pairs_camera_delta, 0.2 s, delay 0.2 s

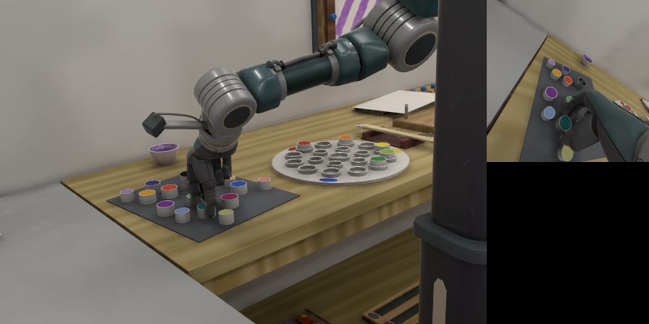R -63 71 916, 6 95 31, -33 -27 90, 28, tips 15 25 124, 24 69 125, 6 68 126, -10 40 66, -21 39 60. Base. Camera 372, -7 -95 -31

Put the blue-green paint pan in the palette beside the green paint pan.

position x=-1 y=-5 z=-2 grip=-18 thumb thumb_x=+1 thumb_y=+13 thumb_z=-3 index index_x=-1 index_y=-6 index_z=-1 middle middle_x=+0 middle_y=-7 middle_z=-2 ring ring_x=+0 ring_y=+0 ring_z=-3 little little_x=+0 little_y=+0 little_z=-2
